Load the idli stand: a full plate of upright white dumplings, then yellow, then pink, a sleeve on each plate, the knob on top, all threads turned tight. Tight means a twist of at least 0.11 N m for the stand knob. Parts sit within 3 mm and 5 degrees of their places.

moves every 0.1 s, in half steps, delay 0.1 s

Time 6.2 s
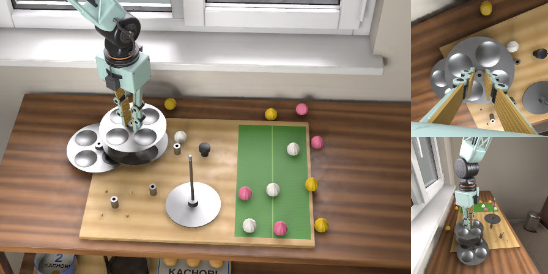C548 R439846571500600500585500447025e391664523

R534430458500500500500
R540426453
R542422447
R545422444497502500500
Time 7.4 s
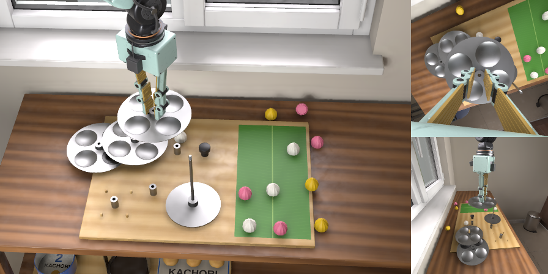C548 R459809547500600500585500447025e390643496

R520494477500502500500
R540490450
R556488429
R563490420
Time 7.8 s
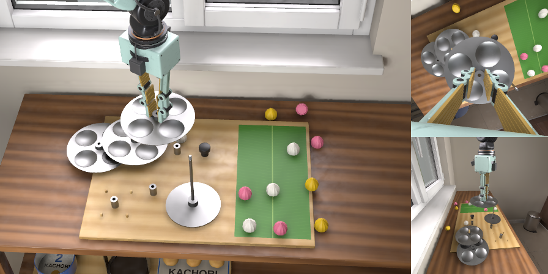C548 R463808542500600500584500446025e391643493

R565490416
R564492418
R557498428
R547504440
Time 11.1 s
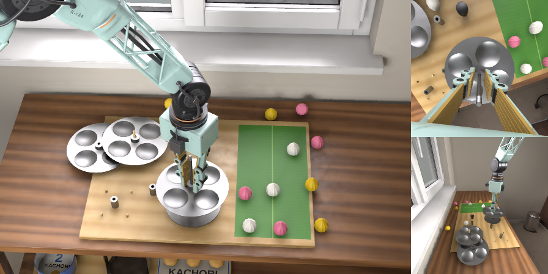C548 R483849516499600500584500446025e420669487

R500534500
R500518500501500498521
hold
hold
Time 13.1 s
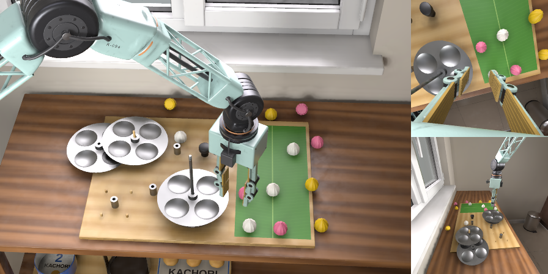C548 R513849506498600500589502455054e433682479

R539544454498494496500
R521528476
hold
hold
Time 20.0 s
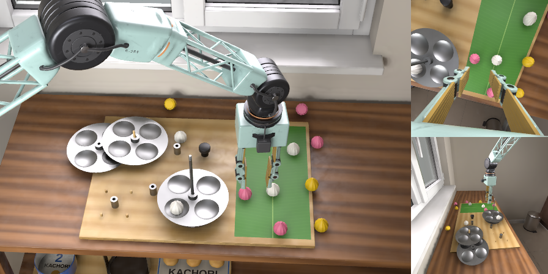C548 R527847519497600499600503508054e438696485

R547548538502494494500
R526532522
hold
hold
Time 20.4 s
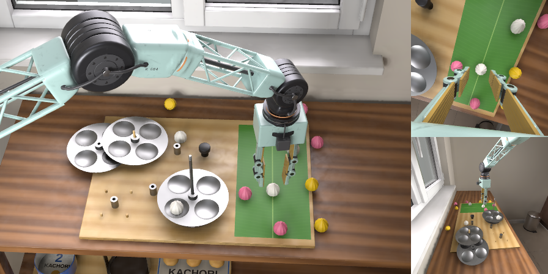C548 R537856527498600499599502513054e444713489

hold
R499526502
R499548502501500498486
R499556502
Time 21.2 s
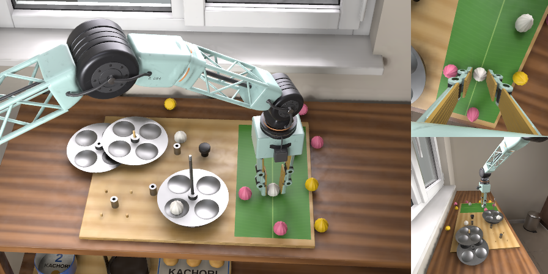C548 R537867528500600500599500513040e445718490

hold
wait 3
R500500500500500500497
hold
hold
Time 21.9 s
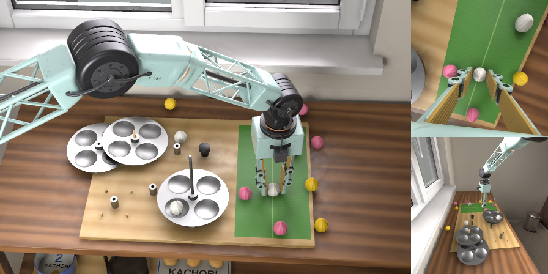C548 R537867528500600500599500513040e445718490

hold
hold
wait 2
R500482500
R497464498
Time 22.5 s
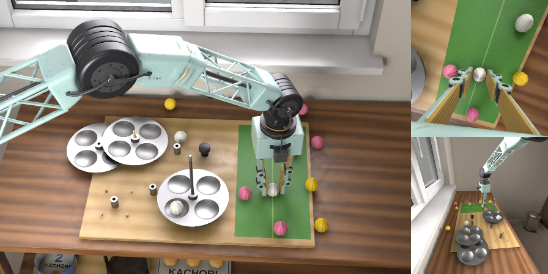C548 R537867528500600500599500513037e445718490

R482446491
R463442482500498500500
R443438472500496500500
R428440466499496502500
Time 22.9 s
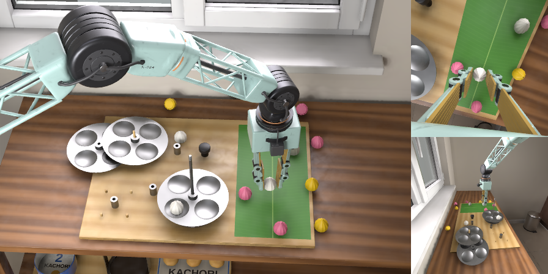C548 R533857526501600500599499513037e442706489

R417456460499496504500
R411470458499496504500
R408486456499496504500
R407498457496494505500
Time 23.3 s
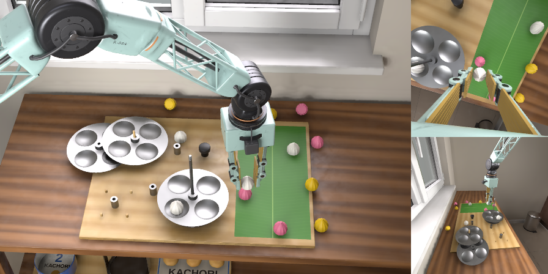C548 R516847517502600501599498516037e433684484

R413512459
R422522464498496506500
R439530472498496506500
R457534480
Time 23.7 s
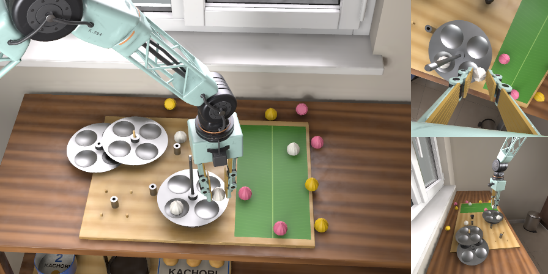C548 R498849509502600501598498520037e426673481

R477524490498498503500
R492508497
hold
hold
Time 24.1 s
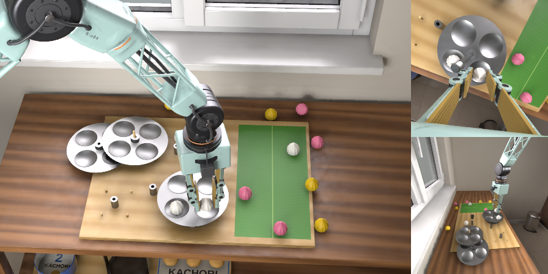C548 R492853506501600500598499521037e427673481

hold
hold
R500514500
R500526500
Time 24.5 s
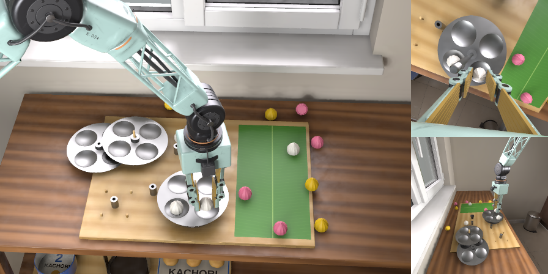C548 R492853506500600500598500521037e427673481

R500526500
R500514500500500500517
R500504500
hold
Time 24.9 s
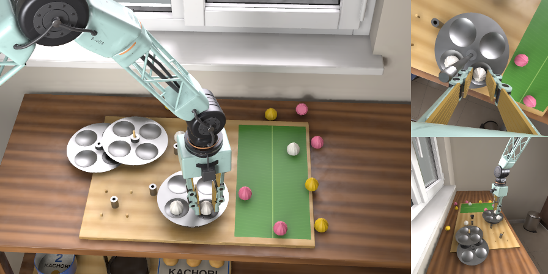C548 R492858506500600500598500521037e429677482

R500500500
hold
hold
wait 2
R500480500
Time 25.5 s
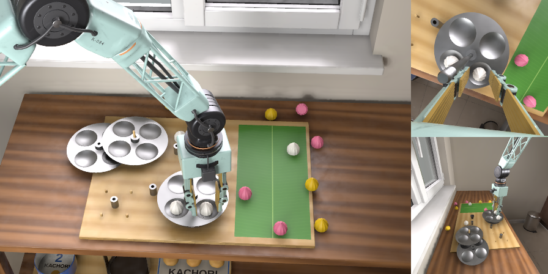C548 R492858506500600500598500521054e429677482

R500460500
R492444501500506500500
R480444503502514501500
R461450506502522501500
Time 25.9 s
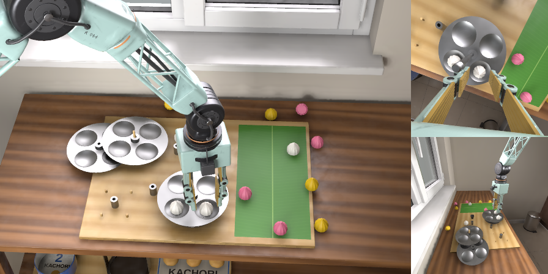C548 R491851506501600500598499520054e425671480

R446462509499526502500
R456476525499530502500
R482484544499534502500
R504494571499536504500
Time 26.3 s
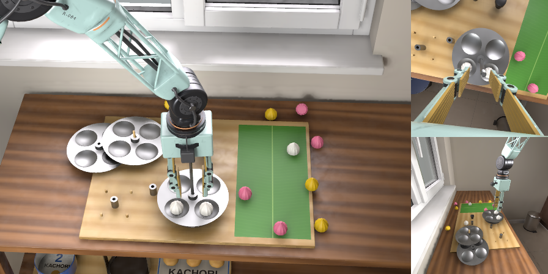C548 R482842509501600501600499501054e417662481

R514500591499538504500
R515504599499538502500
R511506601501536498500
R502510604503536500500
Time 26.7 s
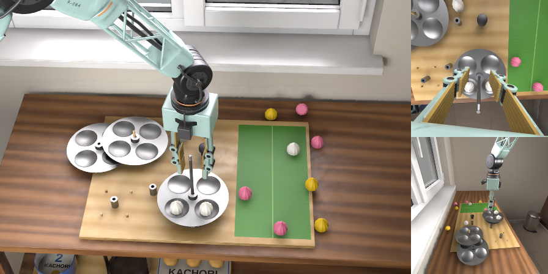C548 R484841527499600499596500472054e417667492

R490514603503536500500
R480516603501536498500
R474520601502538497500
R472522594504538498500
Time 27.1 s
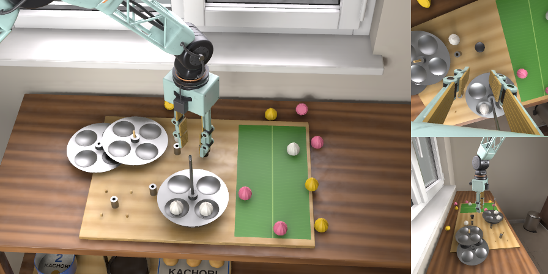C548 R483844549499600499585500447054e415674506

R471524586504536498500
R471528578503536500500
R471534568503536500500
R478538553503532500500
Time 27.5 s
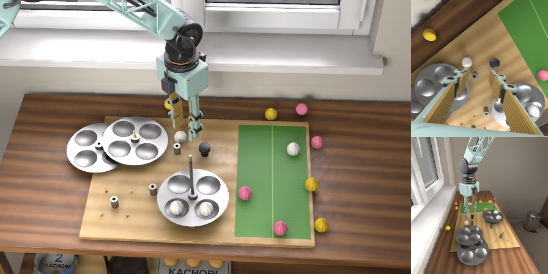C548 R476849568500600499566499425054e411681518

R484534538504526498500
R492520521504516498500
R498508506
hold
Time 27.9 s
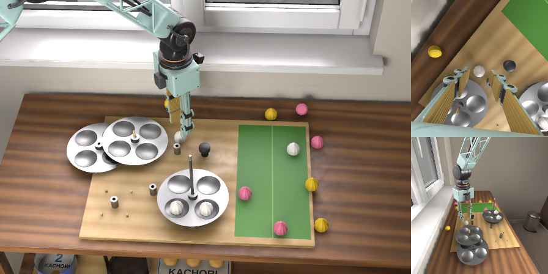C548 R473856577500600499550499414054e410687524

hold
R495520496502494501500
R493540492502490501500
R495546494
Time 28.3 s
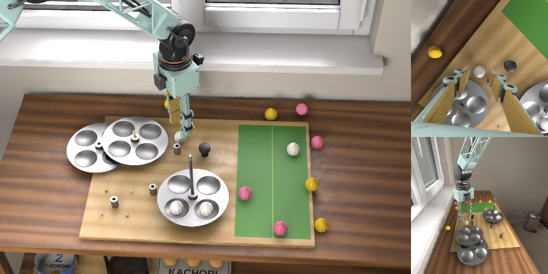C548 R472857577500600500552500414054e410687524

R497536498500498500500
R500520500
hold
hold
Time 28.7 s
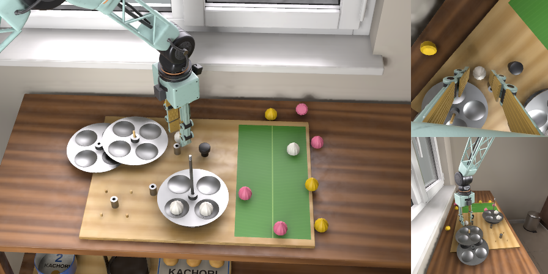C548 R472865576500600500554500416054e412692526

R500498500500500500485
hold
hold
hold
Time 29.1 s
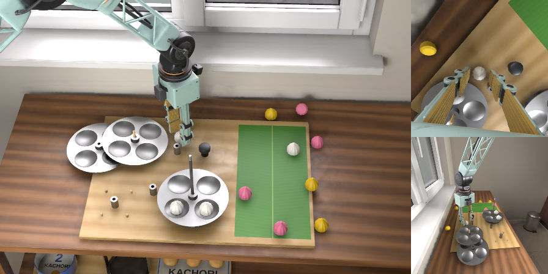C548 R472865576500600500554500416047e412692525

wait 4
R500500500500500500497
hold
hold
hold
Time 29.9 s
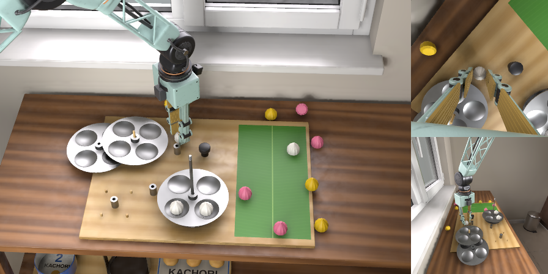C548 R472865576500600500554500416036e412692525

hold
R500484500
R501464498500498500500
R514448491500488500500
R532446481500476500500
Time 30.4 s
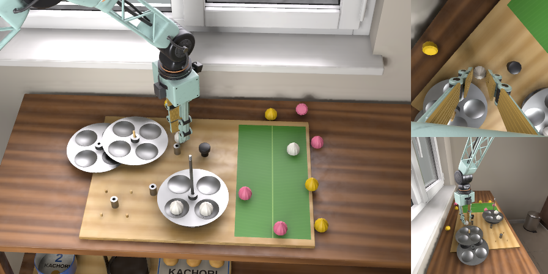C548 R472861576500600500555500416036e411689525

R546450469500468500500
R553454462500464500500
R562464457499464502500
R566478452499464502500
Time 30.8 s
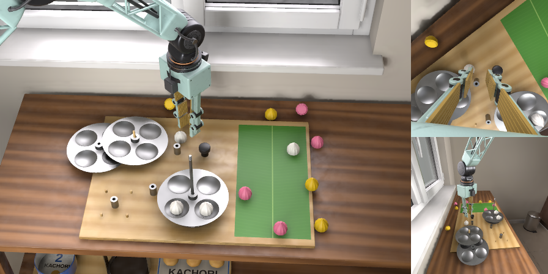C548 R481850570500600501572500430036e413683518

R570486450500464500500
R570490447498462499500
R571494449498462499500
R570496450500464497500
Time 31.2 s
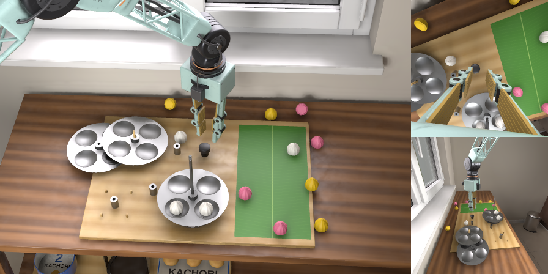C548 R495846559499600500588501453036e420686509

R570498450500464497500
R568500449500462497500
R570506450500462497500
R570508450500464497500
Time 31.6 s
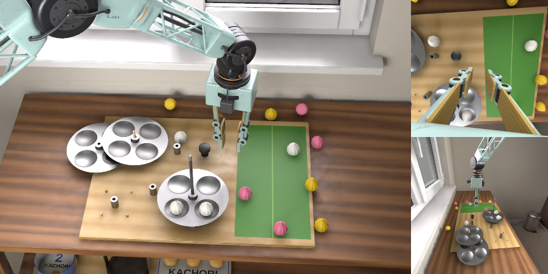C548 R510846548499600500598501480036e428691502

R569516452500464497500
R568524453500464497500
R565534454500464497500
R560546457500464497500
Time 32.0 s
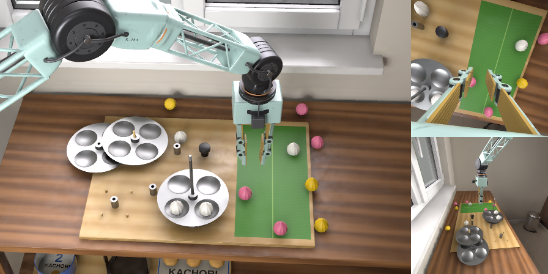C548 R525849538499600500600501508036e436700495

R549554464501466498500
R538550473501472496500
R521532486501484496500
hold
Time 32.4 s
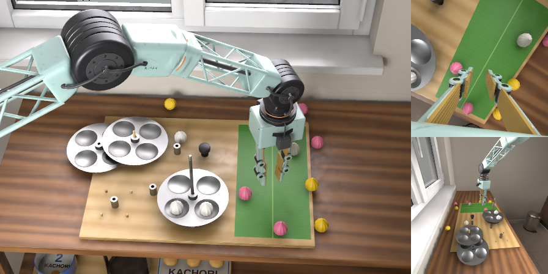C548 R536859530498600500595501532036e444714491

hold
hold
R487484510498514499500
R473464522498530499518
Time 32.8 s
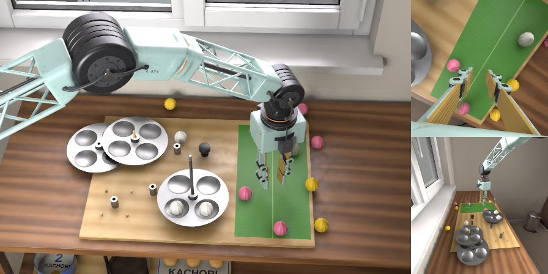C548 R537860529500600500594500535036e444714490

R458450533500536500500
R450454537500536500500
R440462543499538502500
R434468548499538502500
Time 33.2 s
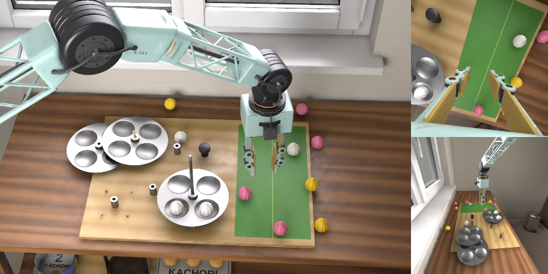C548 R529852535501600501599499511054e438703494

R430480553500536503500
R426484555500536503500
R425490556500538503500
R422496557500538503500
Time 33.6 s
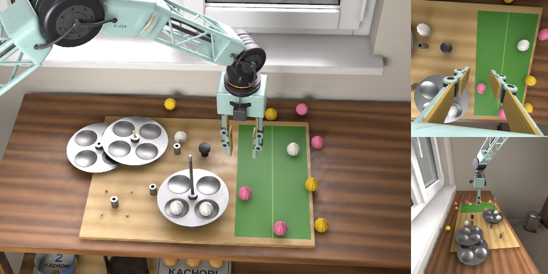C548 R514846546501600500598499482054e429692501

R422500557499536504500
R424502558499536504500
R424508558500536503500
R426510555500536503500
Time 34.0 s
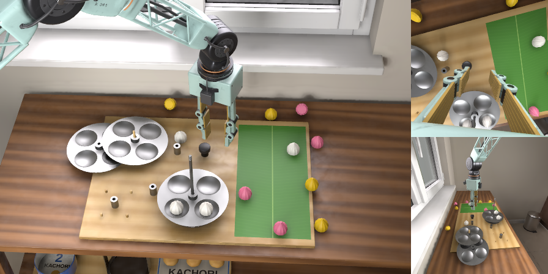C548 R497846559501600500589499455054e420686509

R432514551500538503500
R435518546500538503500
R442522541502536501500
R450526537502536501500
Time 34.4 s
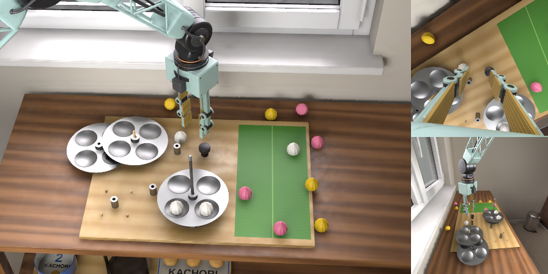C548 R482849570501600499573499432054e413684518

R463530530502536501500
R472530521500532503500
R484518511500518503500
R496506505502506501500
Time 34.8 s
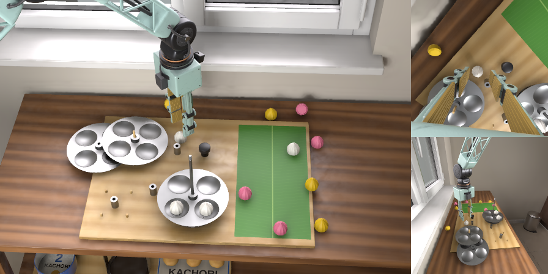C548 R473855576501600499553499415054e410686524

hold
hold
R501524498
R500546497500500500485
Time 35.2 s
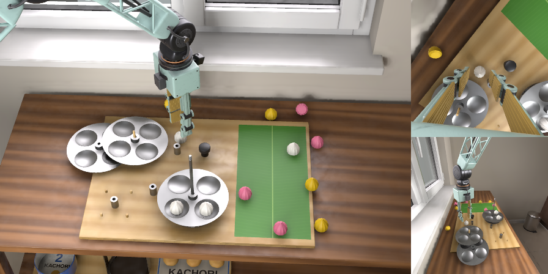C548 R473856577500600500550500414054e410687524

R501554498
R498542499
R500520500
R500510500
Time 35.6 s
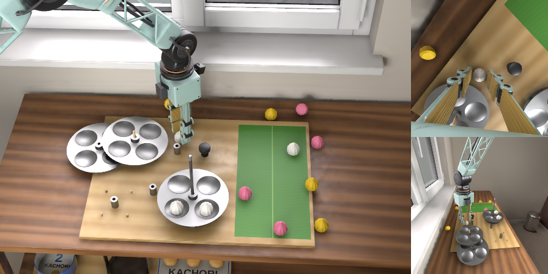C548 R473865577500600499550500414039e413693526

hold
hold
hold
hold
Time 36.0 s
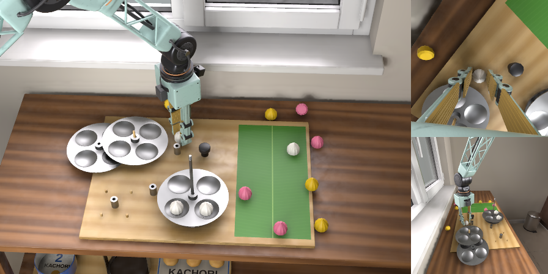C548 R473867577500600500550500414039e413694526

R500500500500500500497
R500500500500500500497
R500500500500500500497
hold
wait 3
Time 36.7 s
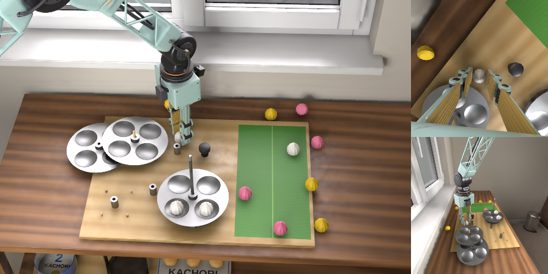C548 R473867577500600500550500414037e413694526

R500482500
R501462498
R510446487500508500500
R519444472502516501500
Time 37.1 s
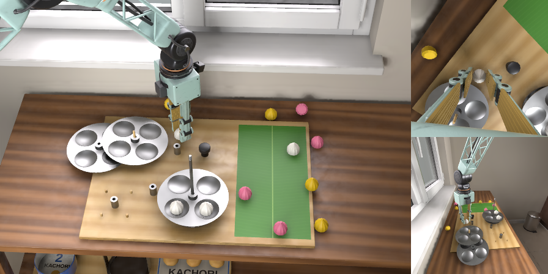C548 R473861576500600500550500413036e412691525

R514444448502524501500
R504448428499530502500
R497460410499534502500
R496472399499536502500
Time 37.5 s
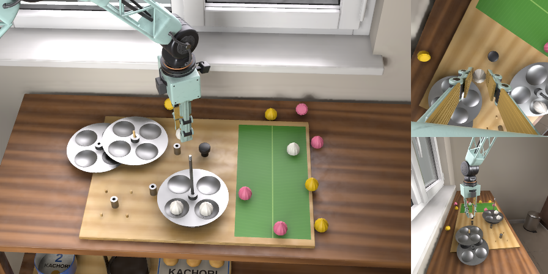C548 R475850564501600501532501405036e411680516

R493484390499536502500
R492494391498536503500
R494508398496534502500
R499518409496532502500
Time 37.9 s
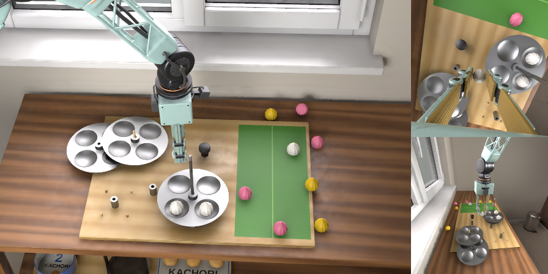C548 R474847541500600502505502400036e412669503

R502528431496526502500
R504534451496520502500
R504526475497512500500
R502508491
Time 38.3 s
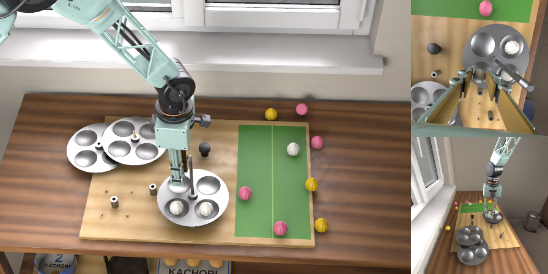C548 R474853527500600501487501401036e417669495

hold
hold
hold
R500502500
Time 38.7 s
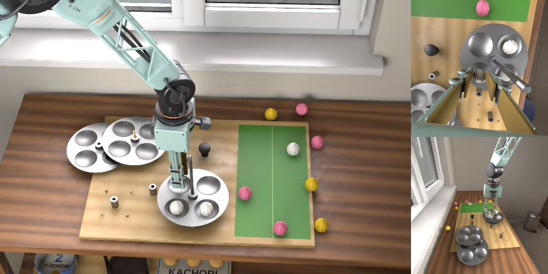C548 R474853527500600501486501401036e417670495

R500514500
R500524500
R500524500
R500516500500500500518
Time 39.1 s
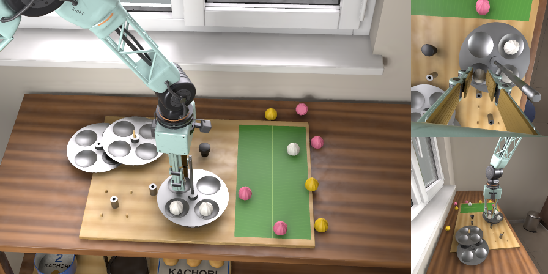C548 R474857527500600500486500401036e419672496

hold
hold
hold
hold
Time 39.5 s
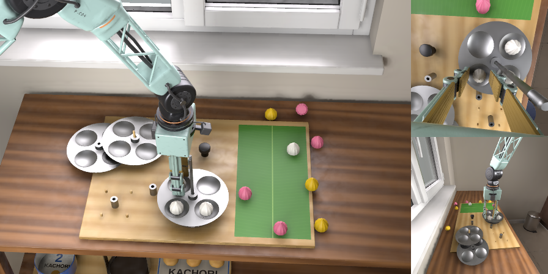C548 R474858527500600500486500401055e419673496

hold
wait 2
R500480500
R499460502
R495446506
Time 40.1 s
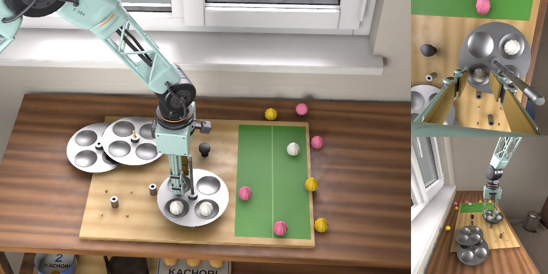C548 R475855527500600500486500401055e419672496

R491450516
R501460536499502502500
R516474552
R542494554
